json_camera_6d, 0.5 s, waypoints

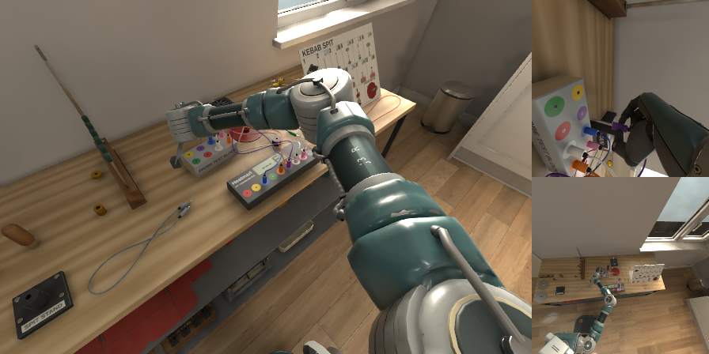R -206 -162 771, 38 -8 92, -87 -38 33, 2, tips 17 34 107, 19 56 108, 6 45 63, -10 43 56, -22 42 51. Base. Camera 599, 0 -65 -76
{"arm": {"position": [-0.206, -0.162, 0.771], "rotation": [-0.318, 0.923, 0.218, -0.867, -0.377, 0.327], "gripper": 0.002, "thumb": [0.017, 0.034, 0.107], "index": [0.019, 0.056, 0.108], "middle": [0.006, 0.045, 0.063], "ring": [-0.010, 0.043, 0.056], "little": [-0.022, 0.042, 0.051]}, "base": [0.000, 0.000, 0.000]}

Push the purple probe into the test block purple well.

{"arm": {"position": [-0.212, -0.152, 0.775], "rotation": [-0.318, 0.923, 0.218, -0.867, -0.376, 0.327], "gripper": 0.000, "thumb": [0.018, 0.041, 0.103], "index": [0.020, 0.048, 0.105], "middle": [0.007, 0.044, 0.063], "ring": [-0.011, 0.044, 0.055], "little": [-0.021, 0.042, 0.050]}, "base": [0.000, 0.000, 0.000]}
